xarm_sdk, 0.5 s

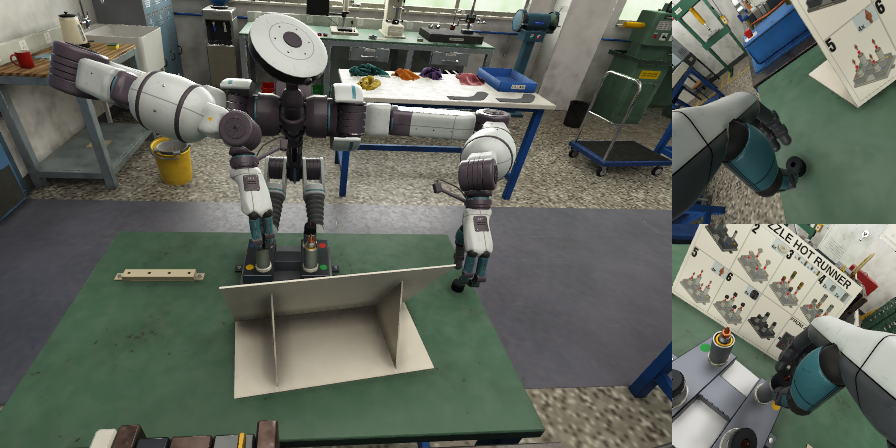R 692 -63 147, -1 1 -100, 98 18 -1, 22, tips 21 38 153, 34 80 154, 9 80 155. L 727 454 64, 0 0 -100, -100 0 0, 39, tips 22 -28 153, 33 -87 155, 9 -88 155. Base. Camera 1422 32 717, -81 9 -58, 7 100 6
right.set_servo_cartesian([691.9, -63.3, 146.8, -179.7, -0.6, 100.6])
right.set_gripper_position(160)
right.move_thumb(20.7, 37.6, 152.7)
right.move_index(33.7, 80.3, 154.4)
right.move_middle(8.5, 80.3, 154.6)
left.set_servo_cartesian([726.5, 454.1, 64.2, -180.0, -0.1, -89.8])
left.set_gripper_position(279)
left.move_thumb(22.1, -28.3, 152.7)
left.move_index(33.3, -87.5, 154.5)
left.move_middle(8.9, -88.2, 154.8)
base.move(0.0, 0.0, 0.0)

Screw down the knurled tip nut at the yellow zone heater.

right.set_servo_cartesian([693.4, -59.6, 146.3, -179.7, 0.1, 40.8])
right.set_gripper_position(55)
right.move_thumb(22.3, 50.3, 149.5)
right.move_index(32.6, 73.5, 152.1)
right.move_middle(8.4, 73.9, 152.5)
left.set_servo_cartesian([726.8, 454.1, 63.6, -180.0, -0.1, -89.8])
left.set_gripper_position(278)
left.move_thumb(21.9, -28.2, 152.7)
left.move_middle(8.2, -88.8, 154.1)
base.move(-0.1, 0.1, 0.0)
